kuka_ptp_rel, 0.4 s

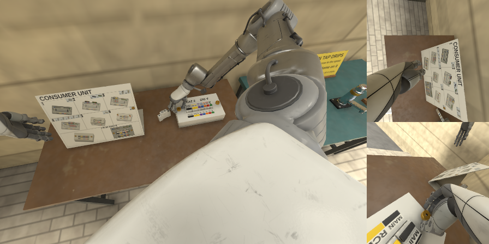R joints 58 76 -114 92 -5 23 54, 492 -379 79, 1 0 -100, 28 96 0, 32, tips 15 27 134, 26 75 135, 7 75 135, -11 44 71. L joints 42 38 -20 101 -116 92 -50, 618 83 354, 15 -88 -45, -27 -48 84, 40, tips 30 -104 101, 29 -155 104, 5 -166 111, -19 -156 105. Torso joints 934. Base. Head -43 58. Camera 104 -48 758, 38 -36 -85, -69 -73 0

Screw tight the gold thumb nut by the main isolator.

R: PTP_REL {A1 8.05, A2 -11.43, A3 -6.60, A4 -17.33, A5 -17.62, A6 29.88, A7 -17.84}
R: GRIP(32.0)
